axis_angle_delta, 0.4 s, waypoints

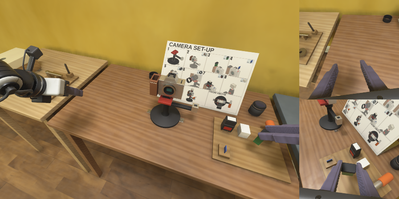R 440 -370 149, 53 41 -75, 62 -79 0, 38. L 553 332 192, 67 0 -74, 1 -100 0, 61. Base. Head 3 44. Camera 152 5 556, 72 4 -69, 6 -100 0

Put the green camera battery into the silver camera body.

right position: 5.5 10.9 11.0; rotation: 0.04 -0.03 1.00 9.7; gripper: 0.0
left position: 0.0 0.0 0.0
base: 0.0 0.0 0.0
head: -0.1 0.0
